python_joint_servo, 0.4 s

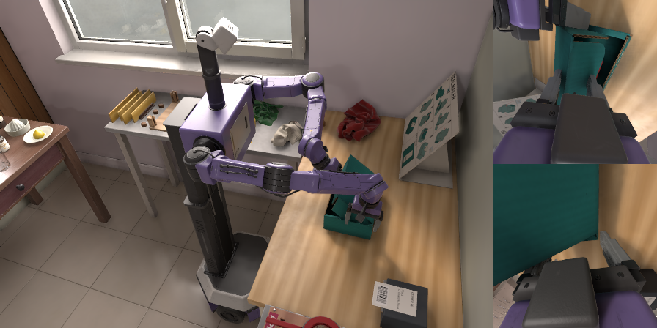R joints 98 11 51 51 -30 -86 -33, 621 -139 92, -10 2 -99, 99 -5 -10, 93. L joints 94 15 79 101 -97 -91 26, 528 -42 170, 57 -4 -82, -82 6 -57, 50. Torso joints 825. Base. Camera 611 -1069 1219, -31 68 -66, 94 32 -11
right.servo_j([1.712, 0.198, 0.895, 0.888, -0.515, -1.503, -0.579])
right.gripper.move(0.093)
left.servo_j([1.643, 0.258, 1.372, 1.764, -1.687, -1.588, 0.460])
left.gripper.move(0.050)
torso.move(0.825)
base.move(0.000, 0.000, 0.000)

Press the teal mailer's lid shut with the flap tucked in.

right.servo_j([1.703, 0.196, 0.883, 0.900, -0.547, -1.464, -0.584])
right.gripper.move(0.094)
left.servo_j([1.590, 0.236, 1.391, 1.669, -1.591, -1.575, 0.355])
torso.move(0.824)
